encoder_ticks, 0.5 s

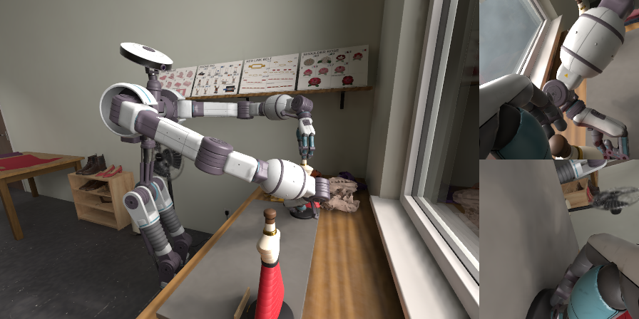R joints 79 24 -94 43 -40 83 12, 762 -91 853, 22 64 -74, -94 34 1, 0, tips 19 48 152, 26 64 154, 9 55 84. L joints 96 22 -83 70 104 -63 -35, 794 -56 1135, -1 2 -100, -21 98 2, 41, tips 21 -27 153, 33 -89 154, 9 -88 154. Torso joints 554. Base. Camera 639 -1113 1378, -14 96 -25, 99 14 -4
2949,2317,977,2540,1593,2988,2179,0,19,48,152,26,64,154,9,55,84,3136,2300,1105,2847,3230,1328,1655,41,21,-27,153,33,-89,154,9,-88,154,554,0,0,2048

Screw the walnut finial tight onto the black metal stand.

2947,2310,974,2527,1588,2988,2175,0,21,51,151,27,64,155,9,55,84,3182,2347,1023,3018,2890,1414,2352,41,21,-27,153,33,-89,154,9,-88,154,553,0,0,2048
